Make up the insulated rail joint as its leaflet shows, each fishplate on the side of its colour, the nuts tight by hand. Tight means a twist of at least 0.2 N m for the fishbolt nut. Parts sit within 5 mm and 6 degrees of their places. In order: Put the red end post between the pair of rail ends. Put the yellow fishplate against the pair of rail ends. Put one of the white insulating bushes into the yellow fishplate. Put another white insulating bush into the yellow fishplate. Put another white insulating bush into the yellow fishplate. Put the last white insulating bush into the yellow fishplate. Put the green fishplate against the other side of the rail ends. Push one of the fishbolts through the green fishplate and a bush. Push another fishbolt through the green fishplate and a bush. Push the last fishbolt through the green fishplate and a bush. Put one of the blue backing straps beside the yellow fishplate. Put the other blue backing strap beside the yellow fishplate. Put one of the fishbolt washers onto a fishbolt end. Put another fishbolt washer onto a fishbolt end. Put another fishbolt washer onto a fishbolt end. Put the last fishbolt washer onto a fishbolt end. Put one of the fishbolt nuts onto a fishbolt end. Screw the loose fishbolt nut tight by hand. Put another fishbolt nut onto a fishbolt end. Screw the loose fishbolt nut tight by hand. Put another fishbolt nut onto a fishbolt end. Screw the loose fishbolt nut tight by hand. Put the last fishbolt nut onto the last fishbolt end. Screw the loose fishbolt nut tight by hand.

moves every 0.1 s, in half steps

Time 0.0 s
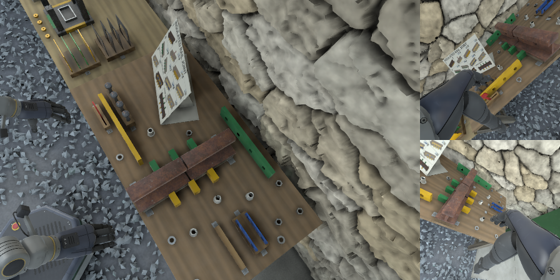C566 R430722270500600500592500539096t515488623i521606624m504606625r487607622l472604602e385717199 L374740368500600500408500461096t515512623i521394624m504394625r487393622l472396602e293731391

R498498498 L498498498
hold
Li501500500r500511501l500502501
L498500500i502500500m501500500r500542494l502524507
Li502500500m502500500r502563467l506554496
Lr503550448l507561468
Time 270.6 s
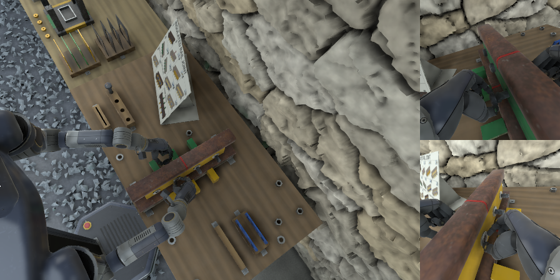C566 R489797334461571559583500556006t514532624i515563624m507544566r490541559l478541554e423772246 L473797357524590464417500444015t515475624i515433625m507456567r490459560l479460554e361765363

Ri500501500m500500504r500500503l500499503 L504498496496500504500m500500497r500499497l500500498
Rt501498500m500500504r500499503 L509498489491500511500
Rt501502500i500497500 L514498481489500515500m500499498l500499498
Rt501508499i501493499m500500499r500500499l501500499 L516498478489500515500m500499498r499499498
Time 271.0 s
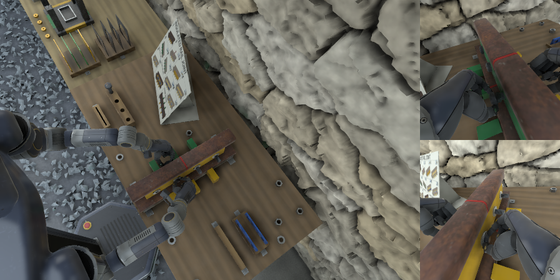C566 R489797334461571559583500556006t514532624i515563625m507543570r490541562l478539556e423772246 L475797354517589458418489444015t514475624i515433625m507456564r490459557l479459552e366765365

Rt502513497i502489497m500500497r500500497l501501498 L510498483498500504500
Rt501509498i501492498 L501498492507500491500
Rt502506498i501495499m500500497r499500497l500501498 L495498494512500481500
Rt501504499i500497500m500500497r499501498l500501498 L497498492516500476500
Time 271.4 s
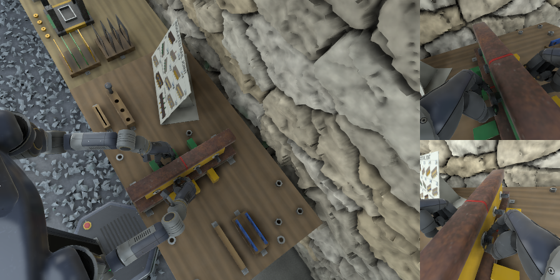C566 R489797334461571559583500556005t514532624i515563625m507544567r490541559l479541554e423772246 L476797353523590463417498444016t515475624i515433625m507455563r490458556l478459551e366766362

Rt501503499i500499499m500501498 L497498492518500476500
Rt501501500i500499500m499500501r500501501l500500501 L497498492516502474500
Ri500500499m499500503r500500502 L497498494516502474500
Rt501500500m500500504r500500503l501499503 L495498494516500476500e466488501
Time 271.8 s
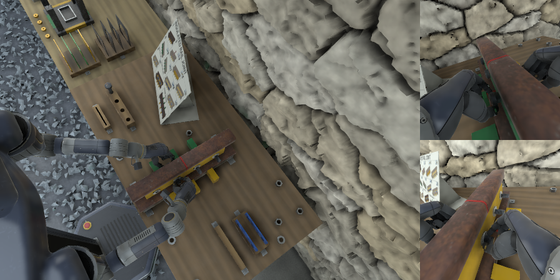C566 R489797334461571559583500556006t514532624i515563625m506544567r490541560l478541554e423772246 L476797353539588474419520445016t515475624i515433625m507455563r490458556l478459551e357766358

Ri500501500r500499503 L495500494516500476500e468488503
Rm500500503l501499502 L497500494514500479500e474492499
Rt501500500r500500502l500499502 L500500496505500491500
Rm500500502r500500502 L502500496495500507500
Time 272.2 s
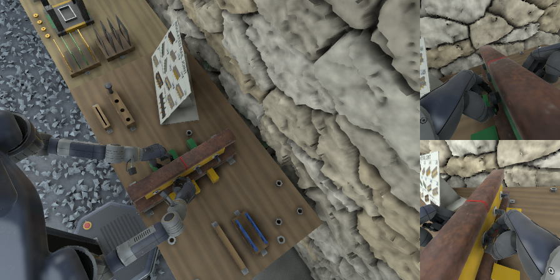C566 R489797334461571559583500556006t514532624i515564625m506544570r490541563l479539557e423772246 L476797352548585480421531447015t515474624i515433625m507455563r490458556l478459551e352764359

L506498497490500517500
Rm500500502 L506498497486502521500
Rr500500501 L508500495486502519500
Rt501500500l501500501 L507500491489500515500
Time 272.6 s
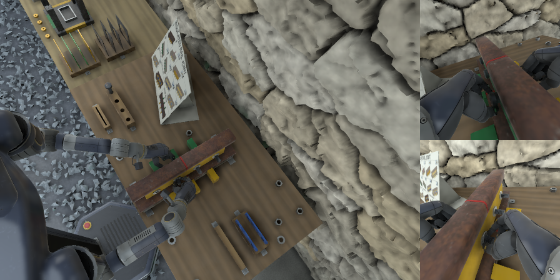C566 R489797334461571559583500556007t514531624i515564625m507543572r490541564l478539558e424772246 L477797352536589472418516445016t514474624i515433625m507455563r490458556l478459551e359764363

L505500489495500509500
L505498489498500502500
hold
hold
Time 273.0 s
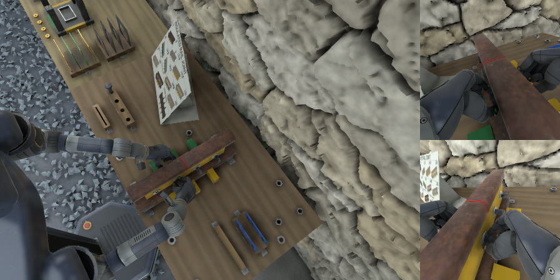C566 R489797334461571559583500556007t514531624i515564625m507543572r490541565l479539558e423772246 L478797350533589470418511445016t515475624i515433625m507455563r490458556l478459551e361765362

hold
Lt501489498i501510498
Lt499500500i500501500
Lt500501500i500499500
Lt500502500i500498500
Lt500503500i500496500
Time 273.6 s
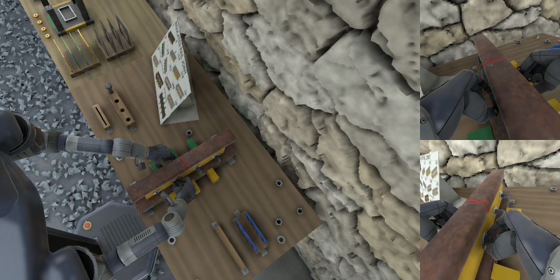C566 R489797334461571559583500556007t514531624i515564625m507543572r490541565l479539558e423772246 L478797350533589469418512445019t514477624i514431625m507455563r490458556l478459551e361765362

Lt501504500i500495500m500501503r500501502l500501502
Lm500501506r501503503l500502505
Lm500500506r500501506l500501504
Lm499500506r500500504
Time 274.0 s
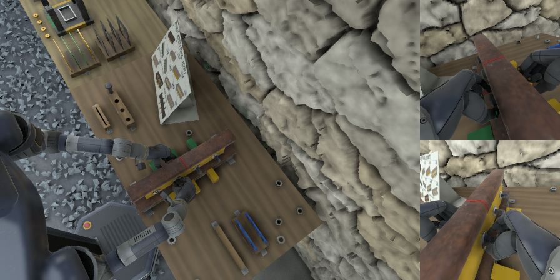C566 R489797334461571559583500556007t514531624i515564625m507543572r490541565l479539558e423772246 L478797350533589469418511445025t515481624i514426625m507456569r490460561l478460555e361765362

Lm499500505r500501503l501500502
L494500505m500500504r500500502
L489498513r500500502
L486496518r500500502l500500502
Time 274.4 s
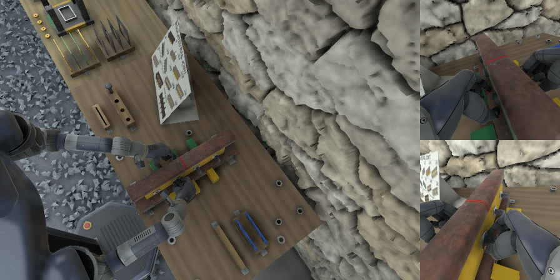C566 R489797334461571559583500556007t514531624i515564625m507543572r490541565l479539558e423772246 L477797352533589470418512445025t515481624i515425625m506456573r490460563l479461557e360764364

L484496518m500500501r500500502
L487498515r500500502l500500502
L493500507
hold
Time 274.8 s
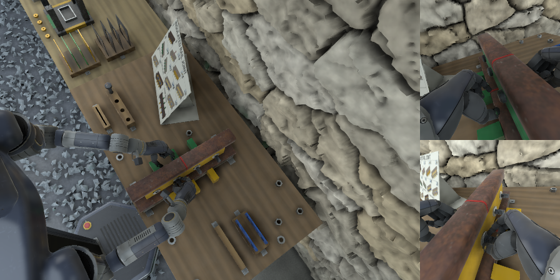C566 R489797334461571559583500556007t514531624i515564625m507543572r490541565l479539558e423772246 L475796355533589469418512445025t515481624i515425625m506456574r490460566l478461559e358762366

hold
hold
R506490483 L489486515t500498500i500503500
R511480467498500502500 L475476533504500504500t501491499i502510499m500500499r500499499l501500499
R486474459493500509500t501498500m500500502r500500502l500500501 L459482550517498512500t501497500i501504500m499500500r500499500l501500500
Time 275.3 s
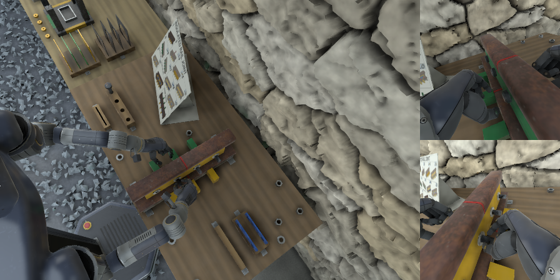C566 R490795330460571558583501556007t515531624i515564625m507543572r490541565l479539558e423772246 L472794359532590471417511445021t515478624i515429625m507456574r490460565l479461559e356760369

R453476456489500515500t500498500 L446494564530498523500t500489498i501510498m500500498r500500499l500500499
R431496453486500521500t500498500 L438498568537498526500t499502500i499497500m500500501r500500501l500500501
R425518451484500524500e431480533 L439500570537498528500t499503501
R438522458486498519500e444480528 L439504570537498528500
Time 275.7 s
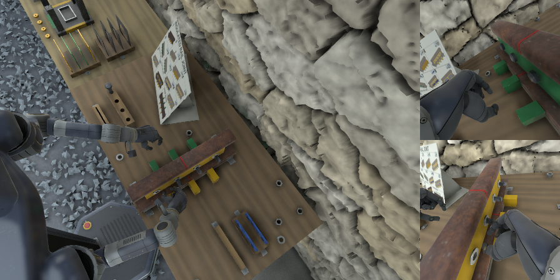C566 R477794320450570552582518554009t515529624i515565625m507543574r490541566l479539559e410768252 L459794375515599495416510446016t515475624i515431625m506457574r490460566l479461559e352755376

R455518470489498515500e465484515 L441506570539498528500
R476510484e484492504 L441506570539496530500
R493504493 L440506568537496530500
L440506568537498528500
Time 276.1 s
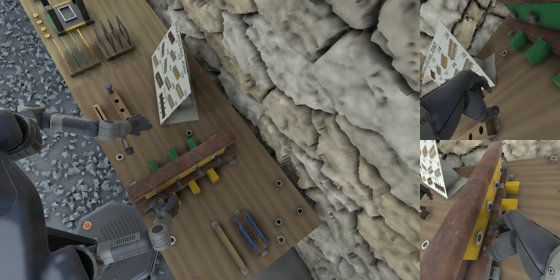C566 R471797317446568549580526554010t515529624i515565625m507543574r490541566l479539559e405766254 L447795390495598521416507446020t514477625i515429625m506456574r490460566l479461560e349749381

L440506568539498528500
L439506570539498528500e492472523
L439508570537496528500
L441508570537496528500
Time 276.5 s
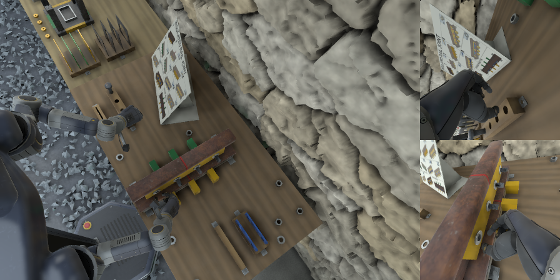C566 R471797316445568548580526554010t515529624i515565625m507543574r490541566l479539559e405766254 L431796409472582550416504446020t514477625i515429625m506456574r490460566l479461560e346743385

L441510570539498528500
L439510570539498528500
L437510571537496528500
L437510573537496528500e503484514
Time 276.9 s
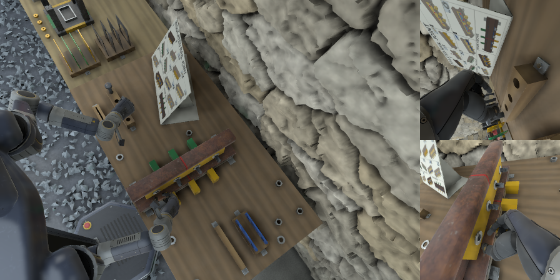C566 R471797316445568548580526554010t515529624i515565625m507543574r490541566l479539559e405766254 L417798426456557570416502445020t514477625i515429625m506456574r490460566l479461560e345739388

L441510570537498528500e508486515
L453508555530498523500
L466504538522498516500
L482500518511500507500
